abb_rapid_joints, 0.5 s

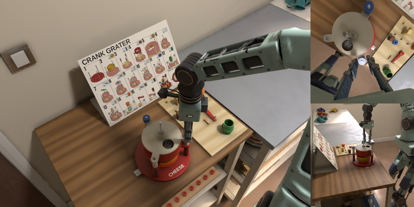R joints 73 25 73 125 -31 52 -30, 390 -72 162, -1 0 -100, 74 -67 0, 33. Torso joints 396. Base. Camera 48 268 889, 54 -35 -77, -59 -81 -5
MoveAbsJ [73.5,24.6,72.9,124.5,-30.5,52.4,-30.4], vmax, fine, tool0;
g_MoveTo 33.1;
Set_torso [396.0];
Set_base [0.0,0.0,0.0];

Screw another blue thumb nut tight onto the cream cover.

MoveAbsJ [77.8,38.8,84.8,124.2,-45.5,62.0,-77.9], vmax, fine, tool0;
Set_base [0.0,-0.1,0.0];
